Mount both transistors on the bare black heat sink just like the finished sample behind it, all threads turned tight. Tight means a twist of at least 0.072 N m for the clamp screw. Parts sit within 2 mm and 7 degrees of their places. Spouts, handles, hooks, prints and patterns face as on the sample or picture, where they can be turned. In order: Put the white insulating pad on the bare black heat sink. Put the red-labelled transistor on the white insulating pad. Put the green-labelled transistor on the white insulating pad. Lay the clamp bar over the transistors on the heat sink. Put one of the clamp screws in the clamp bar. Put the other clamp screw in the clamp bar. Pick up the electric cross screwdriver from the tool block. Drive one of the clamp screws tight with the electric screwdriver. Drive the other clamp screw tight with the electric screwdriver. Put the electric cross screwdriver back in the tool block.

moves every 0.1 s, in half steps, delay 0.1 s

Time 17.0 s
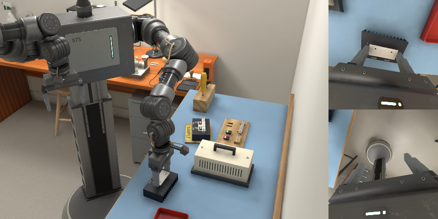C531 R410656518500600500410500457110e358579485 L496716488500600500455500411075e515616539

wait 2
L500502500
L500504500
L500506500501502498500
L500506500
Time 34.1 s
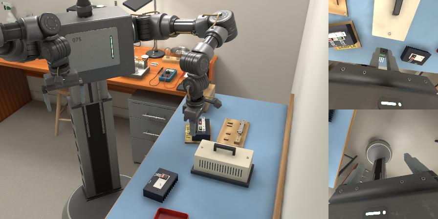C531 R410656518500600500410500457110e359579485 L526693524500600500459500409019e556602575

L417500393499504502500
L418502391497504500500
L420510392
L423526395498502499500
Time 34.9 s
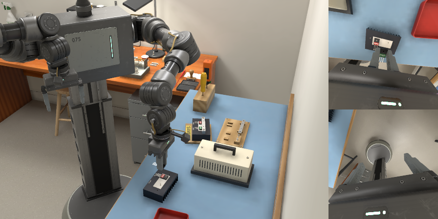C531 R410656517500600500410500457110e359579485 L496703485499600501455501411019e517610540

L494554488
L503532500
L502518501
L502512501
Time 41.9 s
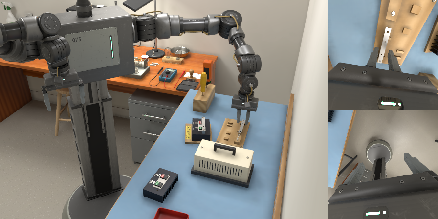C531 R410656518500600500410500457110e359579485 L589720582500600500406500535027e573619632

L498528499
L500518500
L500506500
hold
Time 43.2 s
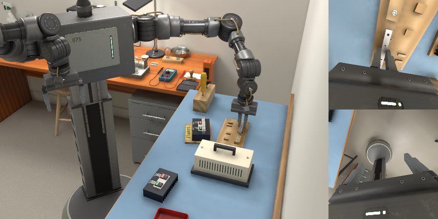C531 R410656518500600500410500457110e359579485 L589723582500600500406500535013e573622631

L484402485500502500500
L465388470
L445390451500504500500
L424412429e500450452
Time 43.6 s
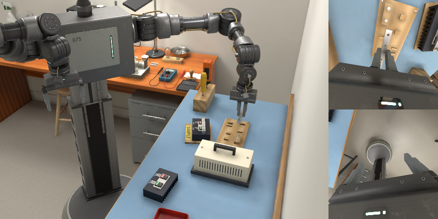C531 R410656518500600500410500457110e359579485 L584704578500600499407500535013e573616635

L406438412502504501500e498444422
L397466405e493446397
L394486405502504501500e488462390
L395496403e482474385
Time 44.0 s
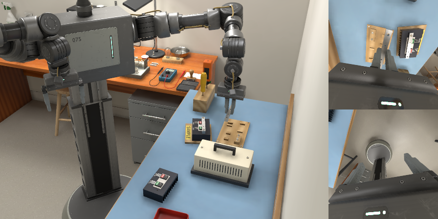C531 R410656518500600500410500457110e359579485 L566694562500600500407500538013e572606621

L395500401499504502500
L396500399499504502500
L397498395499504502500
L399500396500504500500
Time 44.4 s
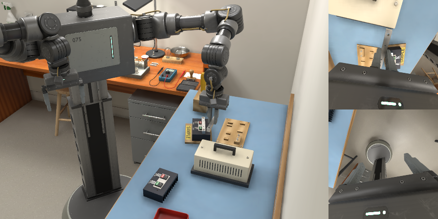C531 R410656518500600500410500457110e359579485 L546693542500600500408500540013e568603598

L402500396500504500500e438494379
L404498393e430492385
L405498391499504502500
L407500389
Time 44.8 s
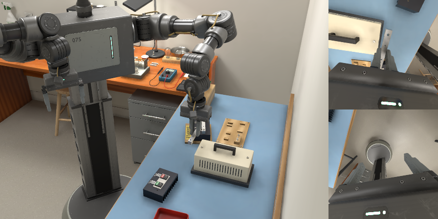C531 R410656518500600500410500457110e359579485 L526693521500600501409500542013e555602574

L408504391498504499500
L410514392
L413530394498504499500
L427554408
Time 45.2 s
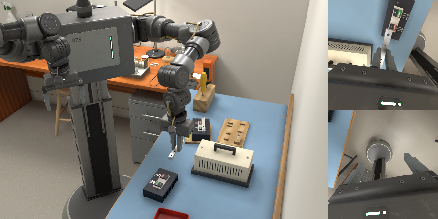C531 R410656518500600500410500457110e359579485 L508695500500600501410500544013e537604553

L443576427
L465578454
L485566478
L499544494
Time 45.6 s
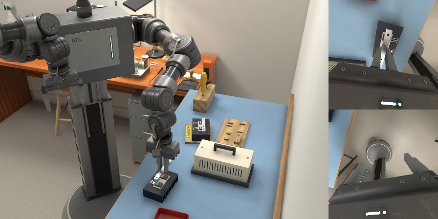C531 R410656517500600500410500457110e358579485 L497709487500600501411500545013e518614540

L502524501
L502512501
L502510501
L502510501
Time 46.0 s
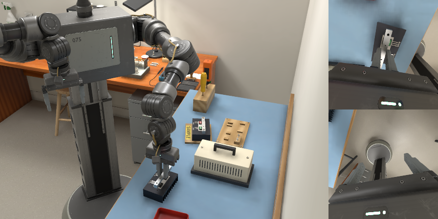C531 R410656518500600500410500457110e358579485 L497714487500600500411500545013e517619539

L502510501
L502510501
L500508500
L500504500
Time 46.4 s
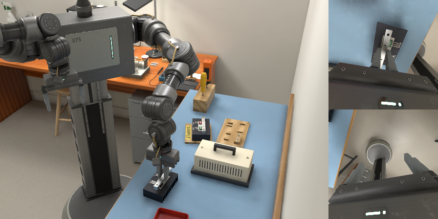C531 R410656518500600500410500457110e358579485 L497716487500600500411500545013e517620539

L500502500
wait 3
L500500500
L500502500500502500500
L500504500
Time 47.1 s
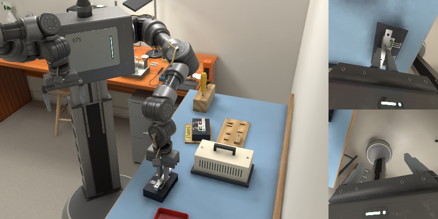C531 R410656518500600500410500457110e358579485 L497716487500600500411500545013e516621539

L500506500
L499506502
L499506502
L500506500
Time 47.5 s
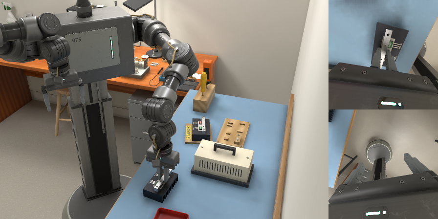C531 R410656518500600500410500457110e358579485 L497717487500600500411500546013e516621539

L500506500
L500504500500500500510
L500502500500500500508
hold
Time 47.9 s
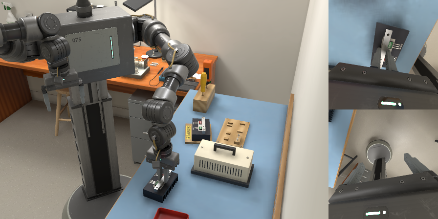C531 R410656518500600500410500457110e358579485 L497718487500600500411500546018e516622539

hold
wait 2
L499482502
L500462503
L507434508
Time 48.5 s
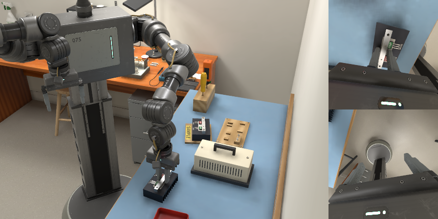C531 R410656518500600500410500457110e358579485 L497718487500600500411500546021e516622539

L515416520
L534406540
L551412564500500500497
L571434585e595440571
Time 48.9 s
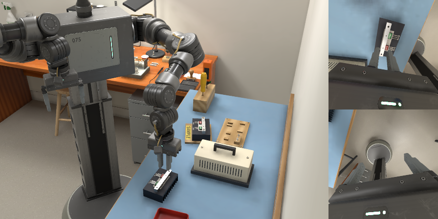C531 R410656517500600500410500457110e358579485 L500703490500600500411500546021e523611543

L579460599502500501500
L586482604
L588496604
L591500601
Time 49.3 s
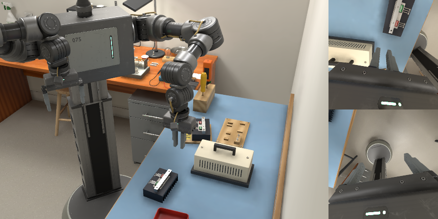C531 R410656518500600500410500457110e358579485 L515693508500600499411500546018e542602558

L595502596
L600500593
L602500587e558496603
L606500582
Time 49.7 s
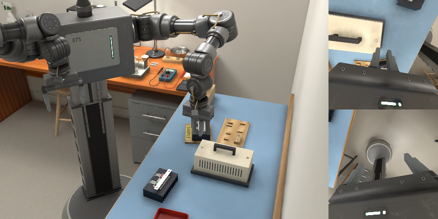C531 R410656518500600500410500457110e358579485 L534693527500600500411500546018e558602578

L608500576
L612504572
L614510568
L611528563
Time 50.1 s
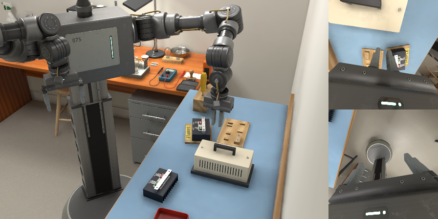C531 R410656518500600500410500457110e358579485 L555694542500600500411500546018e567603598

L603550560e516526551
L579574545
L555584531
L527578517
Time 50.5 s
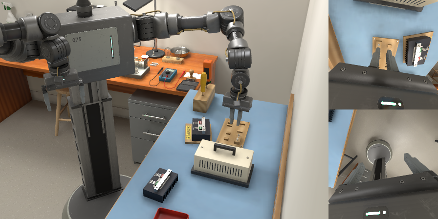C531 R410656518500600500410500457110e358579485 L575702553499600500411499546018e571608609

L511558506
L502536501
L500520500
L498510499
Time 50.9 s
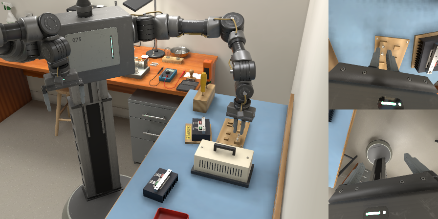C531 R410656518500600500410500457110e358579485 L579715556500600500411500546018e572614608

hold
hold
hold
L500512500
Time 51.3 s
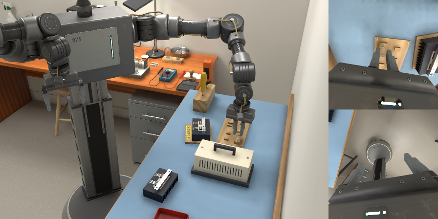C531 R410656518500600500410500457110e359579485 L579716556500600500411500546018e571615608

L498526499
L498532499
L498528499
L500516500
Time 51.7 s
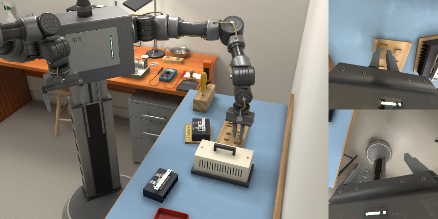C531 R410656518500600500410500457110e359579485 L579721555500600500411500546018e571617606

hold
hold
L500498500500500500488
hold
hold
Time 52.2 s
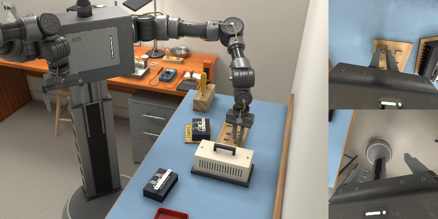C531 R410656518500600500410500457110e359579485 L579722555500600500411500546018e571619606

hold
hold
hold
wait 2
L500486500
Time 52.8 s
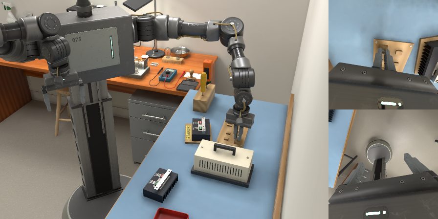C531 R410656518500600500410500457110e359579485 L579722555500600500411500546008e571619606

L498468499
L497446498
L491428495
L474410482
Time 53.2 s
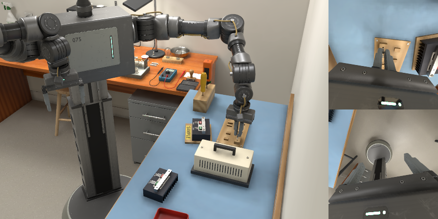C531 R410656518500600500410500457110e359579485 L578715555500600500411500546008e571616607

L455400467
L430412447
L413432433
L399460422
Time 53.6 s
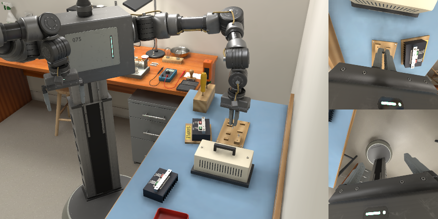C531 R410656518500600500410500457110e359579485 L568697548500600500411500546008e570607606

L393478417
L390494417e461488402
L393498417e453488401
L391500415e442478397
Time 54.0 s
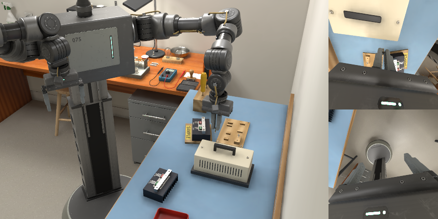C531 R410656518500600500410500457110e359579485 L548693532500600500411500546008e564604589

L390500417e435482399
L393500417e431492404
L390504417e426502407
L393512417
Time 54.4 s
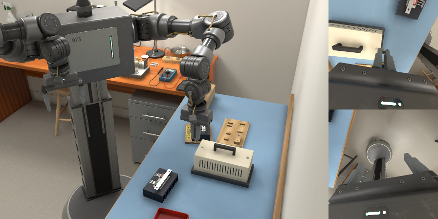C531 R410656518500600500410500457110e359579485 L526693515500600500411500546008e552601569

L397524420
L411542432
L430558447
L458558469
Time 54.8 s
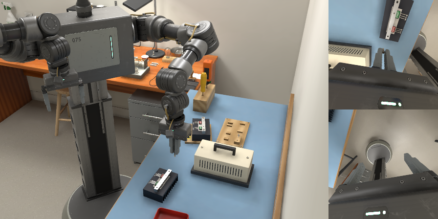C531 R410656518500600500410500457110e359579485 L507699501500600501411500546008e535605551

L481546485
L497530498
L500518500
L500510500
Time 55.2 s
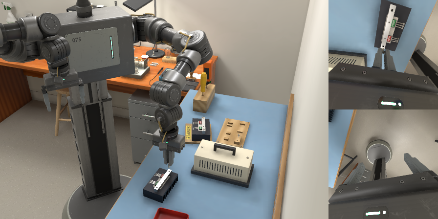C531 R410656518500600500410500457110e358579485 L503708498500600500411500546008e529612546

L498508499
L500508500
L500510500
L502510501
